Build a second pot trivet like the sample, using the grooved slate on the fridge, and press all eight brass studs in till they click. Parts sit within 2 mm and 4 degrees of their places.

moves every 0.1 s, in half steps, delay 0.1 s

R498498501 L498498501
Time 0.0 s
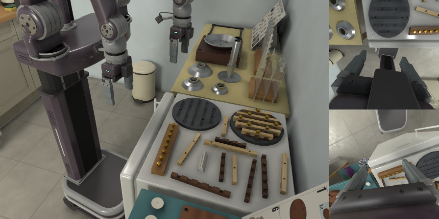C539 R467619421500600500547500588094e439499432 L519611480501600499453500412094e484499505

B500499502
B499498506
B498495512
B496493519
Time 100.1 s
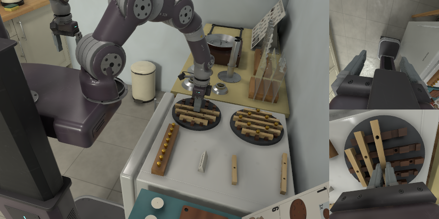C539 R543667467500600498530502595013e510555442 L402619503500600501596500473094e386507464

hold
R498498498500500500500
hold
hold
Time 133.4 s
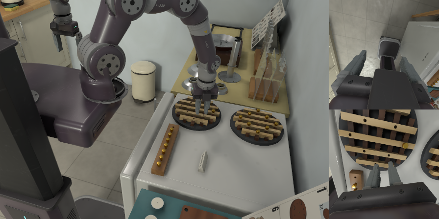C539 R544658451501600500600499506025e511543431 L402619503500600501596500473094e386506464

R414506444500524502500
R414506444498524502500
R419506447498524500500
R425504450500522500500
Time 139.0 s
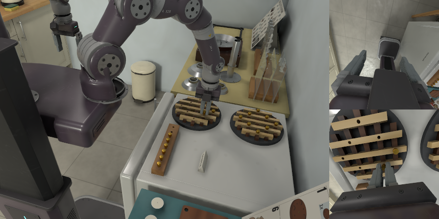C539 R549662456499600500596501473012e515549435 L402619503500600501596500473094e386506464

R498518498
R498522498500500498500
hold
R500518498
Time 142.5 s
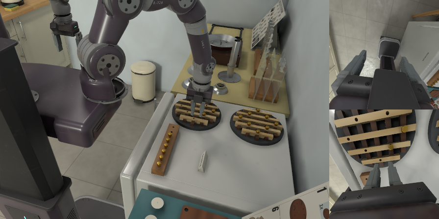C539 R537658445500600501596500473024e510540430 L402619503500600501596500473094e386506464

R415508428
R417508431
R425506433
R434504442
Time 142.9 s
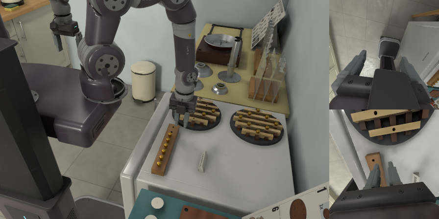C539 R521660431500600501596500473024e505536424 L402619503500600501596500473094e386506464

R450504456
R467504472
R483502486
hold
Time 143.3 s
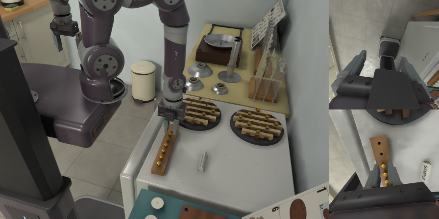C539 R512661423500600500596500473024e502535419 L402619503500600501596500473094e386506464

R498498500500498500500
hold
hold
R498502498
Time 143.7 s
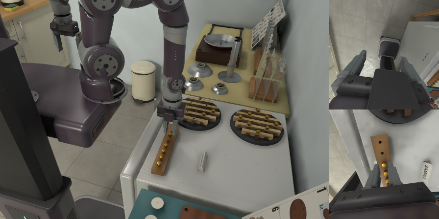C539 R512661423500600500597500474024e501535419 L402619503500600501596500473094e386506464

R498508498
R498514498
R498516498
R498512498
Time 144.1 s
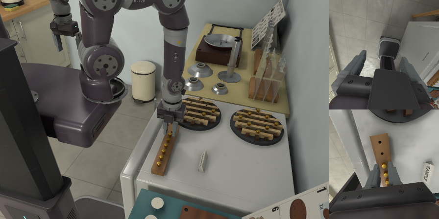C539 R512663423500600500597500474024e502537419 L402619503500600501596500473094e386506464

R500508500
R500502500
hold
R498498498500500500476
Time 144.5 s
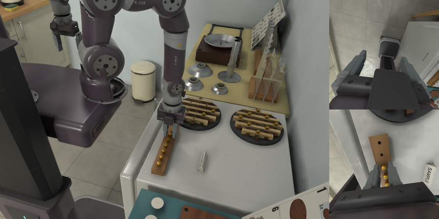C539 R512665423500600500597500474024e502539419 L402619503500600501596500473094e386506464

hold
hold
hold
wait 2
R498488500e510488505 Le498500500
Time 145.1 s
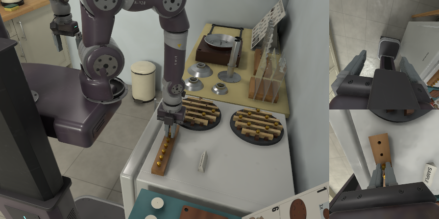C539 R512665423500600500597500474012e502539419 L402619503500600501596500473094e386506464

R498476500e510476505 Le500500498
R500456502e508458505 Le500500498
R503444506e509446507 Le500500498
R518448522e525450525 Le500500498
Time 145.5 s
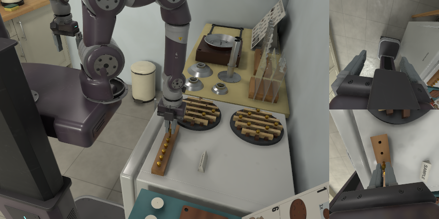C539 R512659423500600500597500474012e503534420 L402619503500600501596500473094e386507464

R534464542
R548484560
R557496571
R558500575
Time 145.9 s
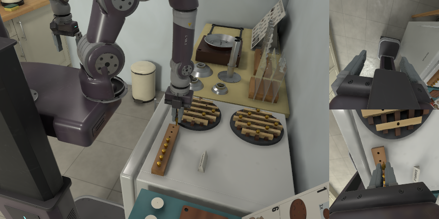C539 R518653431500600500597500474012e508527426 L402619503500600501596500473094e386507464

R560502577
R560502579
R562502581
R564502581
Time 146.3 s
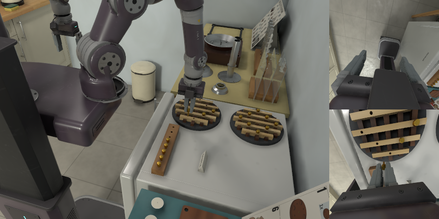C539 R531653447500600499597500474012e510531434 L402619503500600501596500473094e385507464

R564502581
R562502579
R560500579
R549500566502498500500
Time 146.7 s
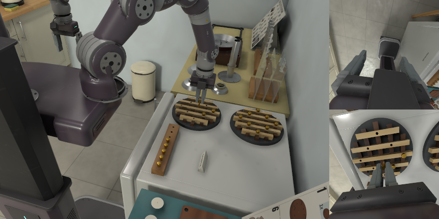C539 R544654464500600499597500474012e514539442 L402619503500600501596500473094e385507464

R535500546
R519500524
hold
R498496500
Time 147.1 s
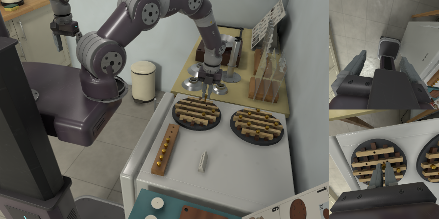C539 R552655475499600500597501475012e516546446 L402619503500600501596500473094e385507464

R496496498500500498500
hold
hold
R505504492
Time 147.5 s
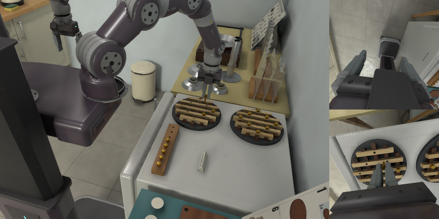C539 R552655475500600500597500475012e516545446 L402619503500600501596500473094e385507464

R508512485500502500500
R508516485
R505518489
R501518494
